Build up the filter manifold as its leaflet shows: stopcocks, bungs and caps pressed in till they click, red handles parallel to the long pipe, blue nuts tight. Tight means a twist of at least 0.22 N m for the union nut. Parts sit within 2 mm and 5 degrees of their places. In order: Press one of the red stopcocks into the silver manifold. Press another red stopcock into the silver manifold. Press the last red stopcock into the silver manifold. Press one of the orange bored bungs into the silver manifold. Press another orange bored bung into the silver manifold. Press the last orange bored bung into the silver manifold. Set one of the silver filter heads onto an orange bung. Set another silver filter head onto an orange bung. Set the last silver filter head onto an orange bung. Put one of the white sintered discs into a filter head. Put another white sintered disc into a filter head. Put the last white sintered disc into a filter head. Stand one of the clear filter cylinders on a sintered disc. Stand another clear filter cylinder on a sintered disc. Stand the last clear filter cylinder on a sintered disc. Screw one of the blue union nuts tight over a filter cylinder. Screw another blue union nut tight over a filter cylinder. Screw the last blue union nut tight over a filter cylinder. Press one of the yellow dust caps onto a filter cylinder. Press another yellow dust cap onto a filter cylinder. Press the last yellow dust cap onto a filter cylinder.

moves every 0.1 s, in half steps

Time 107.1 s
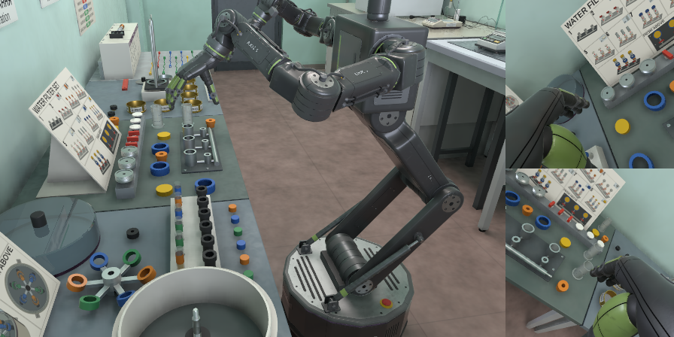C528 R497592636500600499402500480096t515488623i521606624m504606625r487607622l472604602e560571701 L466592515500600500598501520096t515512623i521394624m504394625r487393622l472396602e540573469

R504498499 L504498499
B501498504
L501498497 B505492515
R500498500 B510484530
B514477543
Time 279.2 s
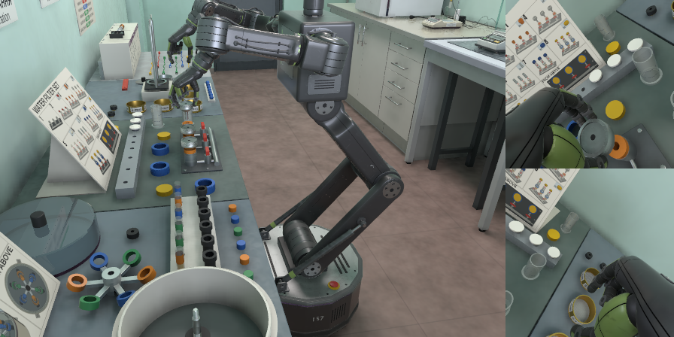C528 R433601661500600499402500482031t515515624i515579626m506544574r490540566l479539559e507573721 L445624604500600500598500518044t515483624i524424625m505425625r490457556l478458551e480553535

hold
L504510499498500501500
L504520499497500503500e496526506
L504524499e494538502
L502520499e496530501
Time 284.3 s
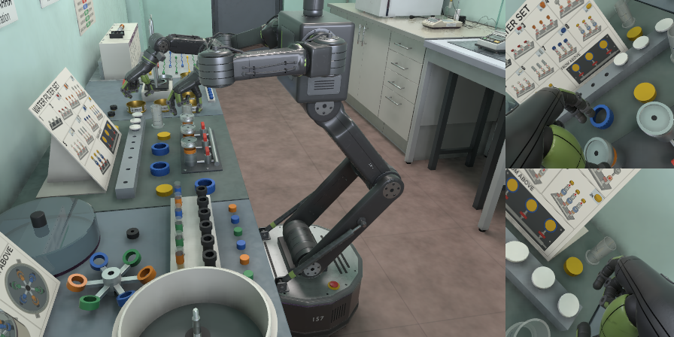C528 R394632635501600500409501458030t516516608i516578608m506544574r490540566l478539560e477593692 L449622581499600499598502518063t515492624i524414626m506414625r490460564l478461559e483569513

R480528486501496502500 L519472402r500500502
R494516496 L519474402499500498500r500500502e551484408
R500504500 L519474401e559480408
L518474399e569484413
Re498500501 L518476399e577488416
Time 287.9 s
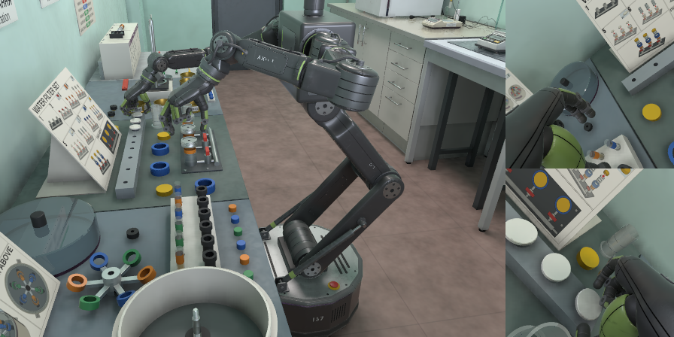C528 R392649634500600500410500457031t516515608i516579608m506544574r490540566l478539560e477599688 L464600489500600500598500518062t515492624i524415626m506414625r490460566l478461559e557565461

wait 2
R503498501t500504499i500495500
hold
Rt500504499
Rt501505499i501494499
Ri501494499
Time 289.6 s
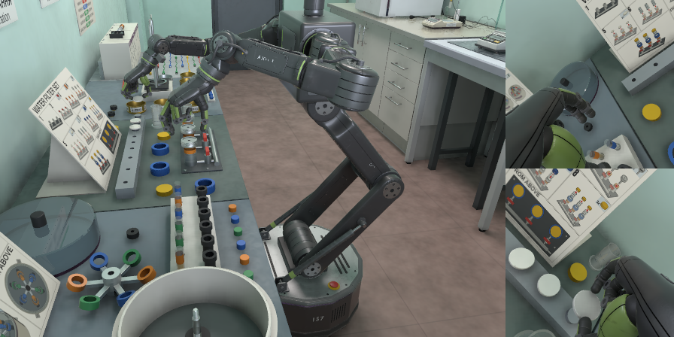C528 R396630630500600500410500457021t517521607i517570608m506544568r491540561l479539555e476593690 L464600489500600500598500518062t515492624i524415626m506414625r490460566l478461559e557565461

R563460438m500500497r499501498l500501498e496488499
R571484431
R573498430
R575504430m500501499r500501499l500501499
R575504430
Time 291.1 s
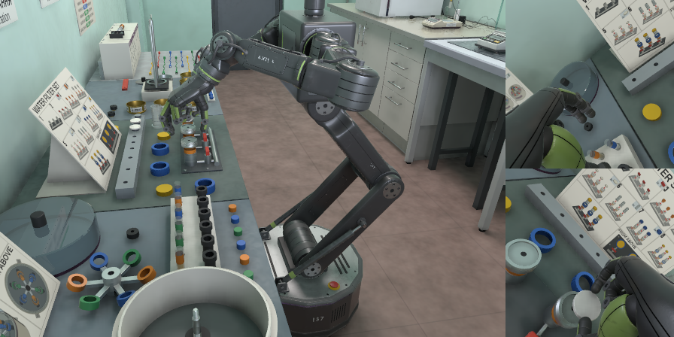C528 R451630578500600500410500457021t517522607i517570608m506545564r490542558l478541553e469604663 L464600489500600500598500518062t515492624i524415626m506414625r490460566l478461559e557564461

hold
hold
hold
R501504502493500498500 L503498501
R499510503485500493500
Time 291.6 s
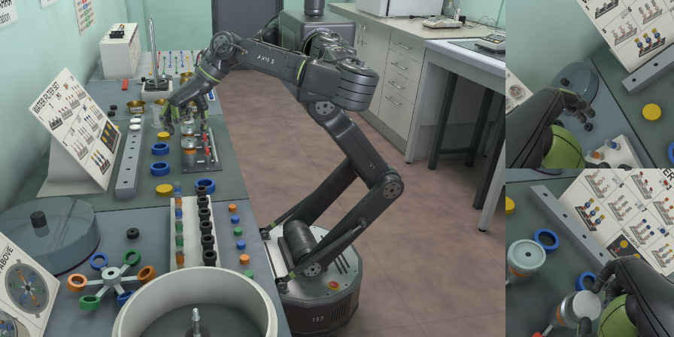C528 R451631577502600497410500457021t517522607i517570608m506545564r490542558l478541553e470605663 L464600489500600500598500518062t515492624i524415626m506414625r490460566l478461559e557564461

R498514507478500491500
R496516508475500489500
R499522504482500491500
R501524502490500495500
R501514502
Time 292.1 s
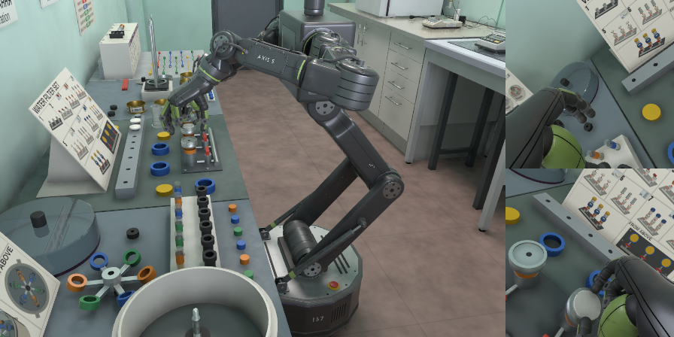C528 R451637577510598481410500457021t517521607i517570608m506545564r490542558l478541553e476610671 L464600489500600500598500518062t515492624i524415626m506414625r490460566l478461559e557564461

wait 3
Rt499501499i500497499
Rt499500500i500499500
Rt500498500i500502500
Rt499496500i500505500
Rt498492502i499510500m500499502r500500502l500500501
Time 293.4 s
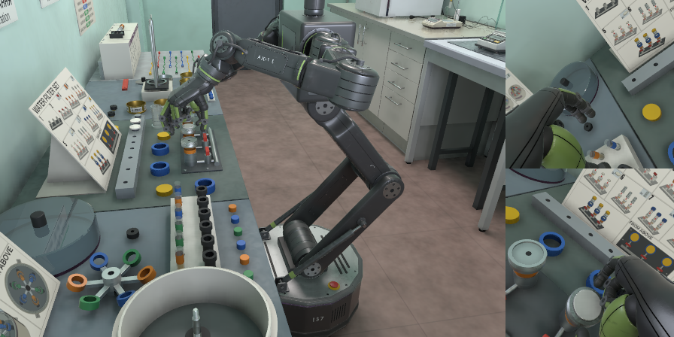C528 R451637577510598481410501457037t514511610i516581608m506544572r490541563l479539556e476611672 L464600489500600500598500518062t515492624i524415626m506414625r490460566l478461559e557564461

R499486503t501504498i500498500r500500502l500500502
R493466504
R474464515503500501500r500499501l500500502
R443480530508500504500r500499501
R421494540508500506500e488468519
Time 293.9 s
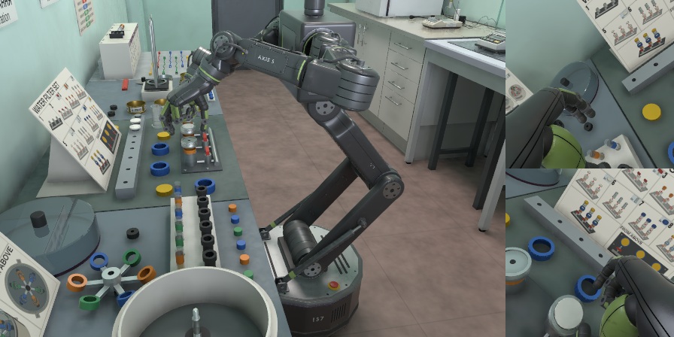C528 R446632579509598483410501457031t516515607i516579608m506543574r490541565l478539559e474607672 L465600489500600500598500518062t515492624i524415626m506414625r490460566l478461559e557564461

R412498545508500506500
R414498544510500503500l501500500
R415498542510500505500
R415500542508500506500
R414500544508500506500
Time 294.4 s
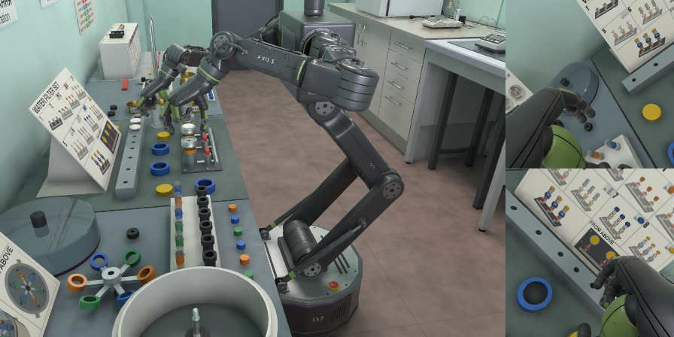C528 R419632592504600493410501457031t516515607i516579608m506543574r490540566l479539559e471600675 L464600489500600500598500518062t515492624i524415626m506414625r490460566l478461559e557564461

R416500544508500506500
R419498541508500506500
R435504533506500504500
R459512523504500505500
R479516513
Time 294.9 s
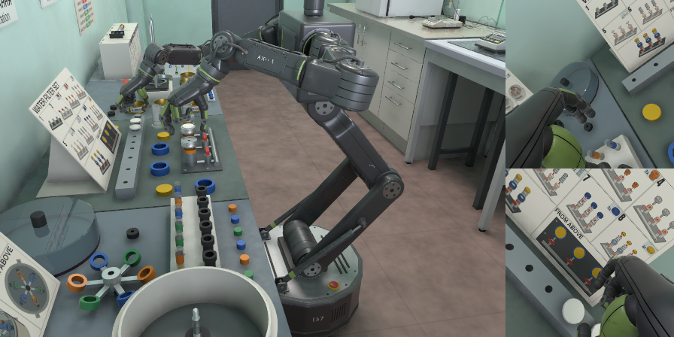C528 R399634601501600499410500456031t516515607i516579608m506543574r490540566l479539559e468596673 L464600489500600500598500518062t515492624i524415626m506414625r490460566l478461559e557565461

hold
hold
hold
hold
R501516502
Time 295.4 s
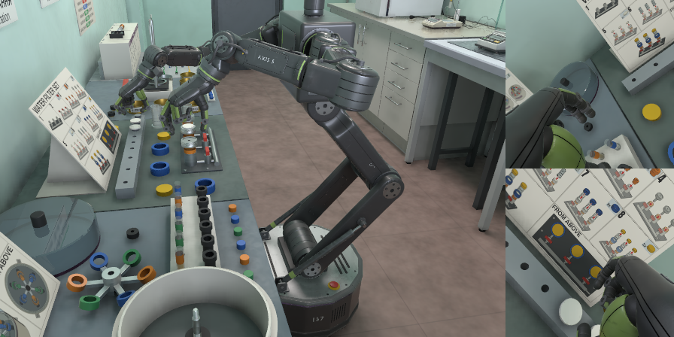C528 R398635602500600500410500457031t516515607i516579608m506543574r490540566l479539559e468597672 L464600489500600500598500518062t515492624i524415626m506414625r490460566l478461559e557565461

R503534501
R503542503
R501540502
R503538501e503510497
R503530501
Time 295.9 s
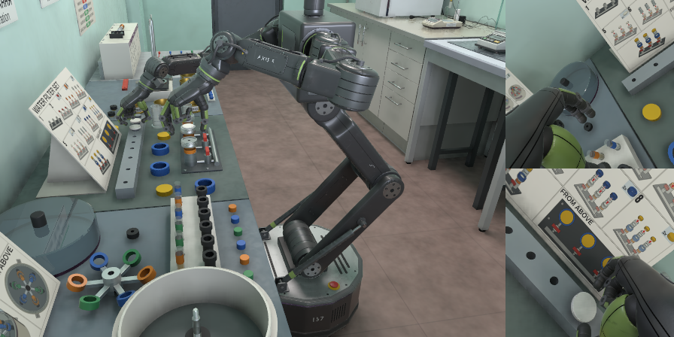C528 R398645602500600500410500457031t516515607i516579608m506543574r490540566l479539559e470601672 L464600489500600500598500518062t515492624i524415626m506414625r490460566l478461559e557565461

R501518504
hold
hold
hold
Rt501505499i501495499
hold
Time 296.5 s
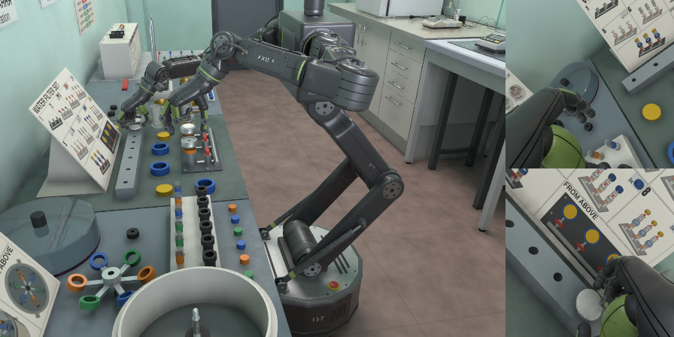C528 R399649602500600500410500457028t516517607i516576608m506543574r490540566l479539559e470602672 L464600489500600500598500518062t515492624i524415626m506414625r490460566l478461559e557565461

hold
Rt500504500i500495500
Rt500503500i500495500
Ri500495500
Rt500498500i500499500
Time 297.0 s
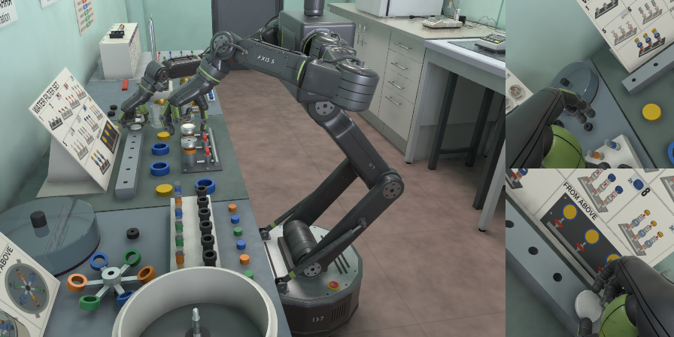C528 R398649602500600500410500457021t516521607i517571608m506543574r490540566l479539559e470602672 L464600489500600500598500518062t515492624i524415626m506414625r490460566l478461559e557565461

Rt500501499i500498499m500500498r500500499l500500499
R506486498t500502499i500498499m500500497r500500497l500500497
R513464494500502500500t501504499i501496499m500500497
R529454475500504500500i501495499m500500497r500500497
R557464451500508500500m500500497r500500497l501501498
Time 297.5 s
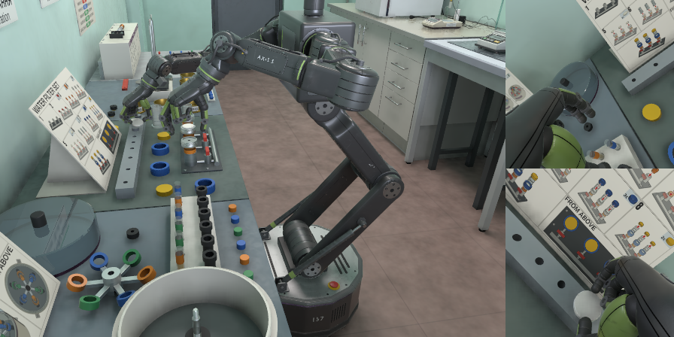C528 R403642598500600500409500459021t517521607i517570608m506544570r490540562l479539556e470600672 L464600489500600500598500518062t515492624i524415626m506414625r490460566l478461559e557565461

R574474432500510500500m500500497l501501498
R581476428500510500500t499504499m500500497r500500497l501501498
R582478430502510499500m500500497l500500498
R583480427502510499500e492506446
R581478428500510500500m500501498r500501498l500501498e492504439
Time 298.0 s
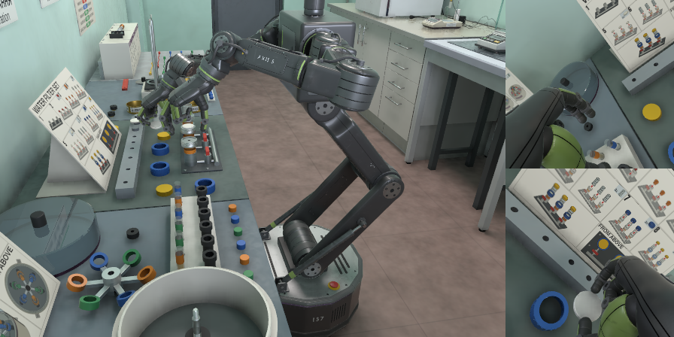C528 R425636578500600500405500468021t517521607i517570608m506544566r490540559l479540553e468603661 L464600489500600500598500518062t515492624i524415626m506414625r490460566l478461559e557564461

R581476428500512500500e493504430
R583478429499512498500e497504423
R582478430500510500500r499502499
R578478431500510500500
R580478430500510500500e504486412
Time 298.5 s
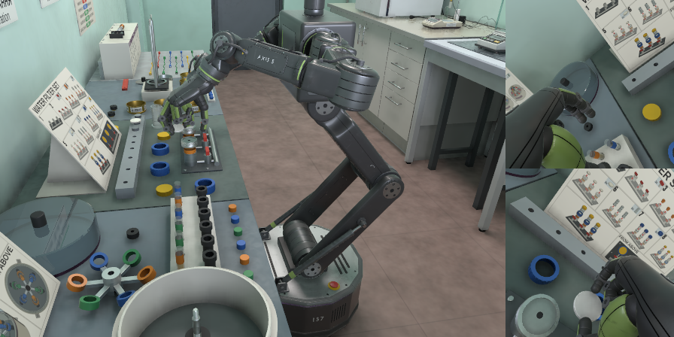C528 R448630557500600500402500479021t516521607i517570608m506545565r490543557l479541552e468604640 L464600489500600500598500518062t515492624i524415626m506414625r490460566l478461559e557564461

R565486444500508500500e495468430
R544500462500506500500e493468456
R525508481e498482475
hold
R503498501
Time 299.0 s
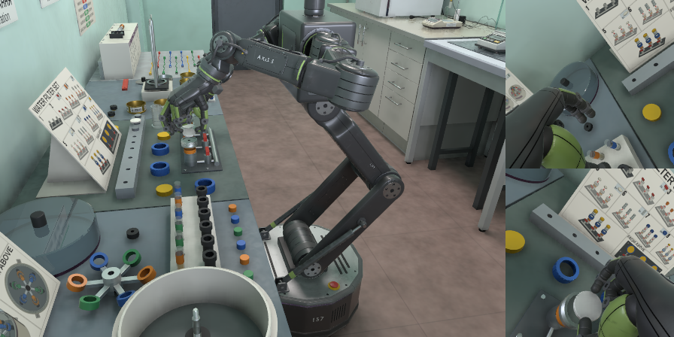C528 R456631550500600500402500482021t516521607i517570608m506545565r490543557l479541552e467599629 L464600489500600500598500518062t515492624i524415626m506414625r490460566l478461559e557564461

hold
R503498501
R501502502496500499500
R501506504487500498500
R500512506478500497500
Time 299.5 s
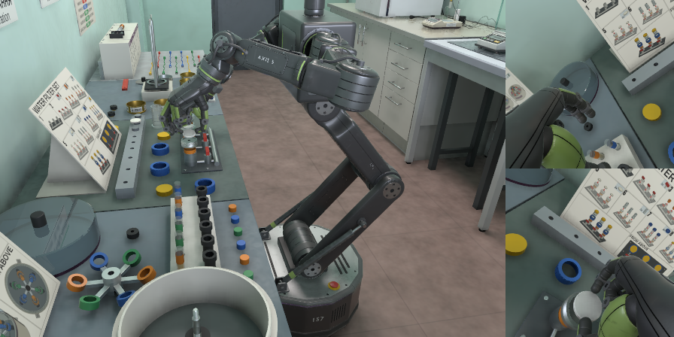C528 R456631550500600495402500482021t516521607i517570608m506545565r490543557l479541552e468600631 L464600489500600500598500518062t515492624i524415626m506414625r490460566l478461559e557564461

R498516507472500497500
R498518505474500498500
R499522504482500498500
R503518503491500499500
R503510501
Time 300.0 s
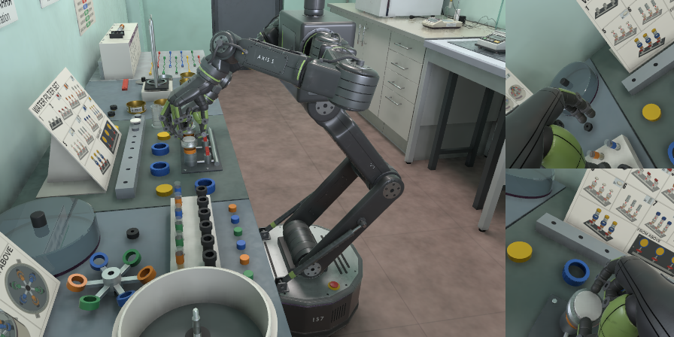C528 R456636550503597477402499483021t516521607i517571608m506545565r490543557l479541552e470608641 L464600489500600500598500518062t515492624i524415626m506414625r490460566l478461559e557564461

hold
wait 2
Rt500502499i500497499
Rt500500501i500499500
Rt500498500i500502500
Rt499495500i500504500
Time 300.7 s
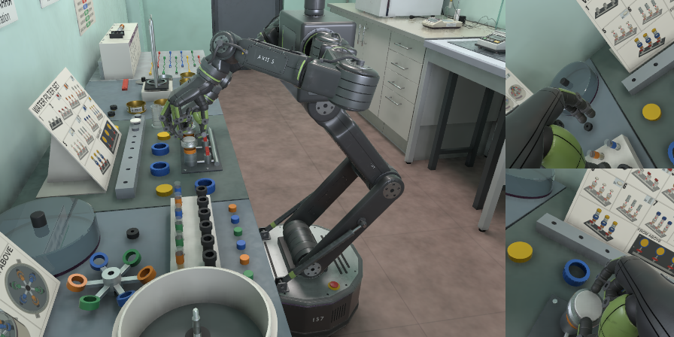C528 R456637550503597477402499483022t516521607i517571608m506545565r490543557l479541552e470608641 L465600489500600500598500518062t515492624i524415626m506414625r490460566l478461559e557564461

Rt498492502i499509500m500499502r500500502l500499502
Rt499491503i499509500m500499505r500498503
R503502503t499492503m500500506r500499503l500499505
Rt499493502i499501500m500500506r500497504l500499504
Rt499494502m500500505r500498504l500500503
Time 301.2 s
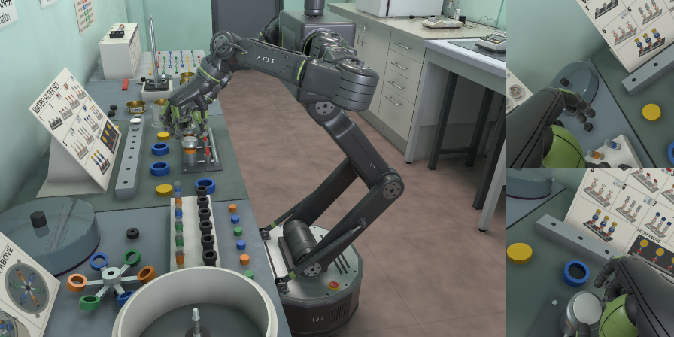C528 R456636549503597476402499483033t516515608i516581608m506544571r490541561l478540556e470608641 L464600489500600500598500518062t515492624i524415626m506414625r490460566l478461559e557564461

Rt499494502i500498500
R498492507t500499500r500500502l501500502
R492464513501500502500t501504498r500500502e487478505
R474460534503500501500t501505498
R449478560506500500500r500501501
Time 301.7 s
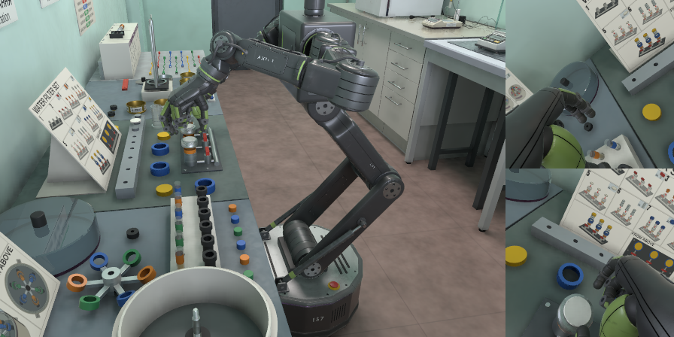C528 R453632553502597478402498483033t516514608i516579608m506544574r490539565l479539559e468605643 L465600489500600500598500518062t515492624i524415626m506414625r490460566l478461559e557564461

R432494578508498499500r500501501
R429500584507498502500
R429500584507500502500e496478569
R429498582509500501500
R429498582509500501500
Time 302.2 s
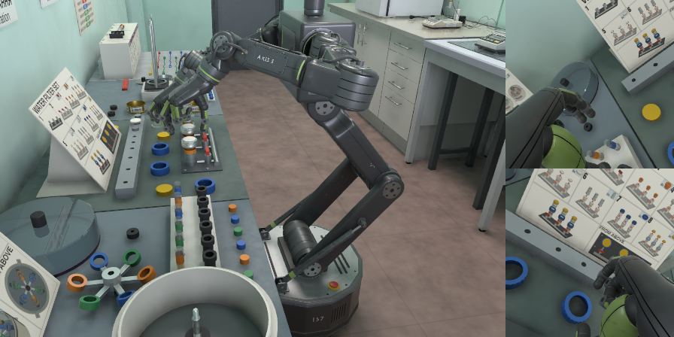C528 R433632575502599486402499482032t516515608i516579608m506544574r490540566l479540559e467600662 L464600489500600500598500518062t515492624i524415626m506414625r490460566l478461559e557564461

R429498582507500502500
R429498584507500502500
R429500584507500502500
R429500584507500502500e505476539
R431498581509500501500
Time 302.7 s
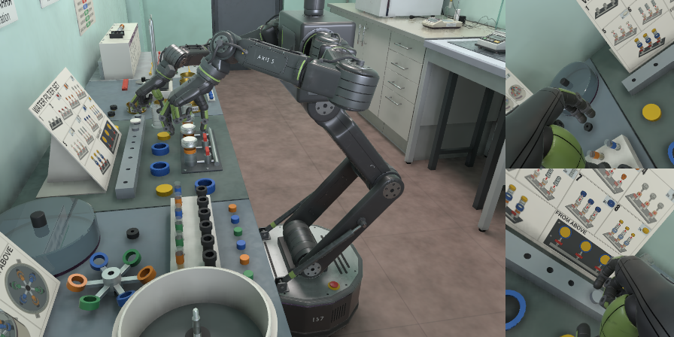C528 R413633598501600493402499481032t516515608i516579608m506544574r490540566l479540559e469595676 L464600489500600500598500518062t515492624i524415626m506414625r490460566l478461559e557564461

R429498582509500501500
R432498580507500502500
R443504568505500502500
R461514547504500501500
R481514525
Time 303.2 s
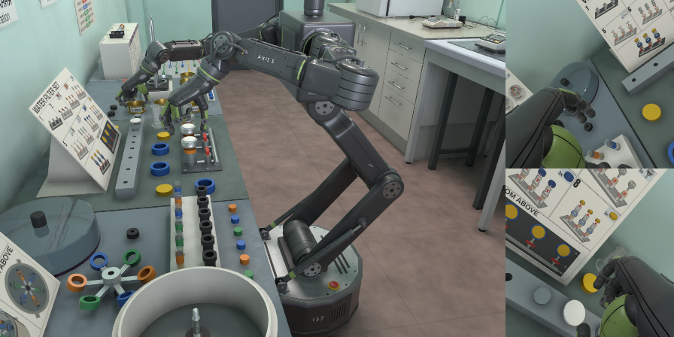C528 R396634616500600499402500481032t516515608i516579608m506544574r490540566l479540559e470591680 L464600489500600500598500518062t515492624i524415626m506414625r490460566l478461559e557564461

R495506510
hold
hold
hold
R503516501
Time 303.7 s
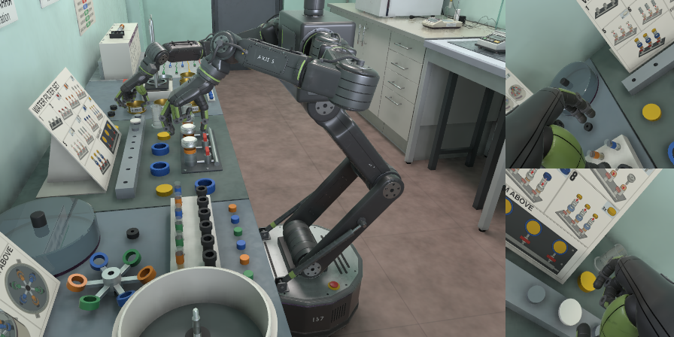C528 R395636618500600500402500481032t516515608i516579608m506544574r490540566l479540559e470592681 L464600489500600500598500518062t515492624i524415626m506414625r490460566l478461559e557564461

R503534501
R503542501
R503542501
R503538501e503510497
R503532501
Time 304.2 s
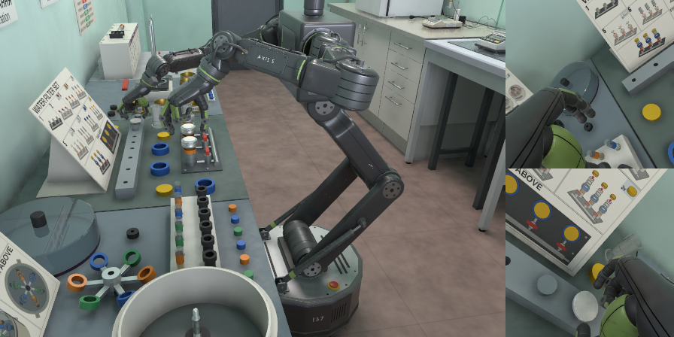C528 R395647617500600500402500481032t516515608i516579608m506544574r490540566l479540559e471596680 L464600489500600500598500518062t515492624i524415626m506414625r490460566l478461559e557564461

R501516502
hold
R501498502
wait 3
Rt501505498i501495499
hold
hold
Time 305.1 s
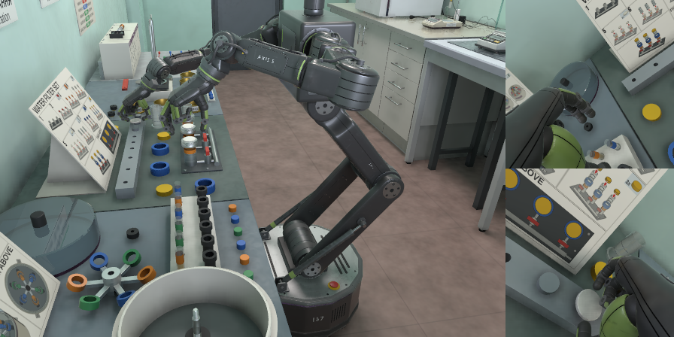C528 R395649617500600500402500481026t516518607i517575607m506544574r490540566l479540559e471597680 L464600489500600500598500518062t515492624i524415626m506414625r490460566l478461559e557564461

Rt500504500i500495500
hold
Rt500503500i500496500
Rt500498500i500499500
Rt500500499i500498499m500500499r500500499l500500499
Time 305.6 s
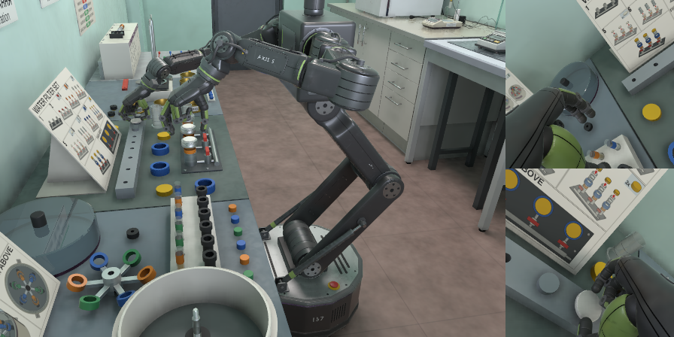C528 R395649617500600500402500481022t516521606i517571607m506544574r490540566l479540559e471597680 L464600489500600500598500518062t515492624i524415626m506414625r490460566l478461559e557564461

Rt500502499i500497499m500500497r500500497l500500497
Ri500496499
R504486501t500504499m500500497r500500497
R509468501t500503499i501495499m500500497r500500497l501501498
R528456495500492500500m500500497l501501498
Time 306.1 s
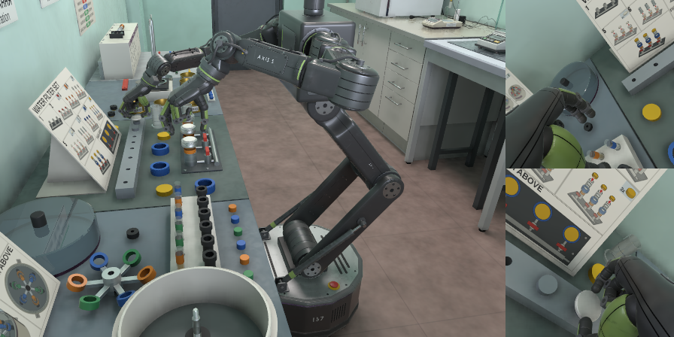C528 R396644617500600500402500480021t517522606i517571608m506544569r490540562l479540555e471596680 L464600489500600500598500518062t515492624i524415626m506414625r490460566l478461559e557564461

R557460487500484500500m500500497r500500497l501501498
R580466481500478500500m500500497l500500498
R588472478500474500500
R590474478500472500500m500501498r500501498l500501498
R588474478499474498500e514488529
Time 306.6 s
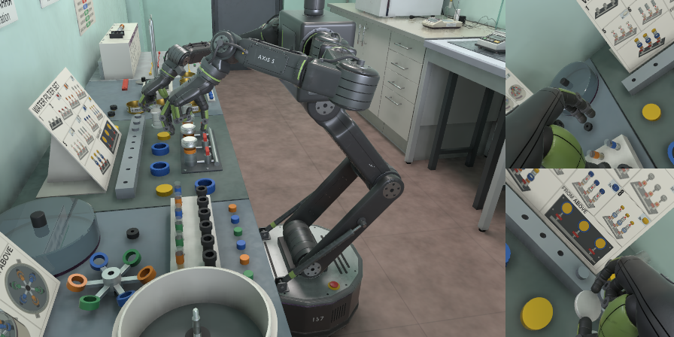C528 R418636612499600500409499459021t517522607i517571608m506544566r490541558l479541553e476594690 L465600489500600500598500518062t515492624i524415626m506414625r490460566l478461559e557564461

R590474478499474498500e511484526
R589472476499474498500m500500499r500502499
R589472476499474498500
R584474480501476497500
R570484482501480497500
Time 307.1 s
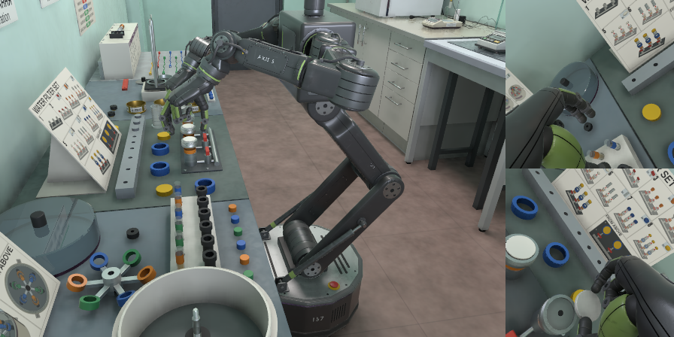C528 R442629605500600500421500439021t517522607i517571608m506545564r490542557l479542552e478591695 L464600489500600500598500518062t515492624i524415626m506414625r490460566l478461559e557565461

R545500489500486500500
R526510495499492498500
hold
hold
hold
hold
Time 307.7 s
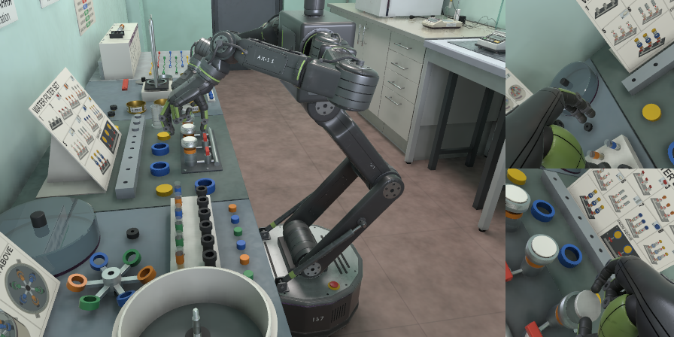C528 R446630604500600500424500435021t517522607i517571608m506545564r490543557l479542552e479592696 L464600489500600500598500518062t515492624i524415626m506414625r490460566l478461559e557565461

R501512502501500502500
R500528500
R500532500
R501524502
R503514503
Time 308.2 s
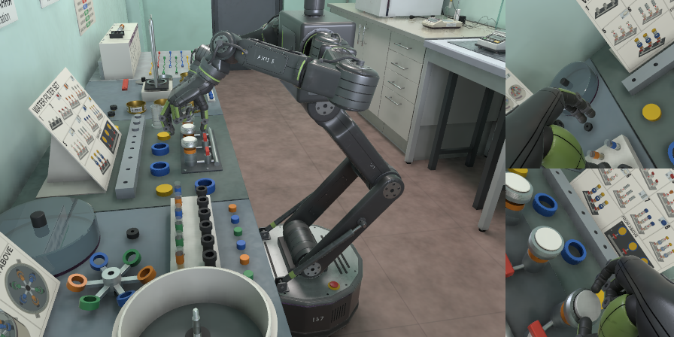C528 R446637604500600500424500435021t517522607i517571608m506545564r490543557l479542552e480594695 L464600489500600500598500518062t515492624i524415626m506414625r490460566l478461559e557565461

R501502502499500503500
hold
hold
Rt499502499i500496499
Rt500501500i500499500
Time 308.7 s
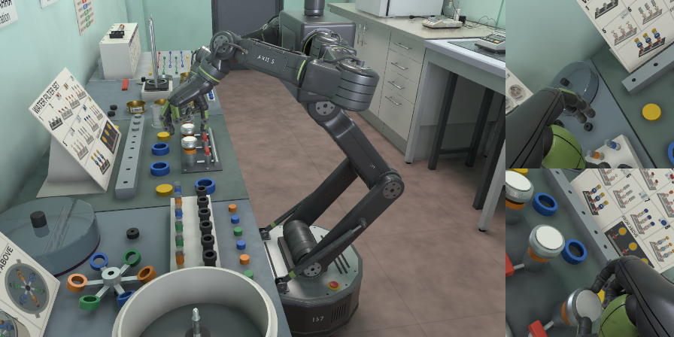C528 R446637604499600500424499435021t517521607i517571608m506545564r490543557l479542552e481595696 L464600489500600500598500518062t515492624i524415626m506414625r490460566l478461559e557565461

Rt500499500i500501500
Rt500496500i500503500
Rt498495500i500506500
R503500501t498492502i499509501m500499504r500499504l500500502
Rt498493502i498509501m500499507l500498505
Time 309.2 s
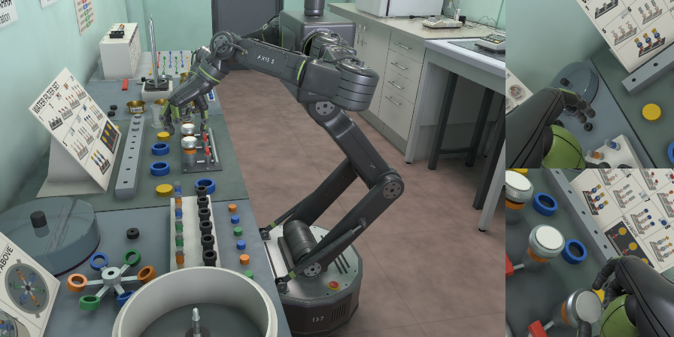C528 R446637604499600500424499435030t515516607i516578608m506544566r490542559l478542553e481595696 L464600489500600500598500518062t515492624i524415626m506414625r490460566l478461559e557565461

Ri499504500m500499507l500499504
Rt500495502i499500500m500500505r500500502
R501498504500500500500t501501500i500498500m500500503r500500502l500500502
R501494504t501503499m500500502
R502478506r500500502
